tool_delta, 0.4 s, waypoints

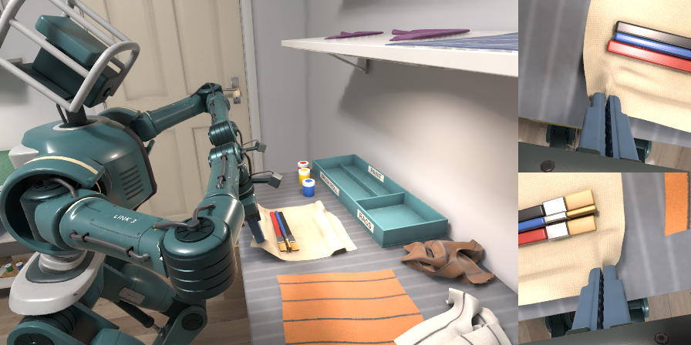R -32 439 659, 26 97 5, 13 1 -99, 2. L -57 438 842, 26 96 2, 14 -2 -99, 3. Base. Camera 498, -3 39 92, 100 7 0

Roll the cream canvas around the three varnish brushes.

R523500495500477500498 L522499497501477500503 B500500500
